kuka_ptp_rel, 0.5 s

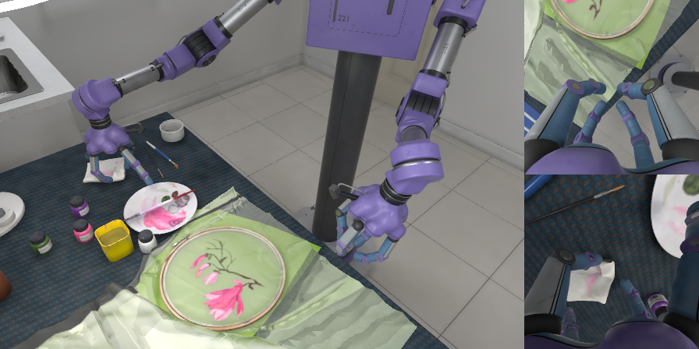R joints 24 43 58 77 -110 26, 547 -666 42, 1 4 -100, 98 -21 0, 56, tips 0 -37 178, 143 0 160, 0 39 179, -140 0 163. L joints 38 -9 72 59 -133 113, 690 100 144, 6 -29 -96, -56 -80 21, 35, tips 0 27 179, 27 0 179, 0 -27 179, -26 0 179. Camera 1280 70 844, -72 -23 -66, -32 95 1

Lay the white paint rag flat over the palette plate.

R: PTP_REL {A1 -0.43, A2 1.18, A3 2.60, A4 2.26, A5 -2.78, A6 2.71}
R: GRIP(60.0)
R: SET_middle({middle_x 0.1, middle_y -1.3, middle_z -0.1})
R: SET_ring({ring_x -0.9, ring_y 0.0, ring_z -0.6})
L: GRIP(34.8)
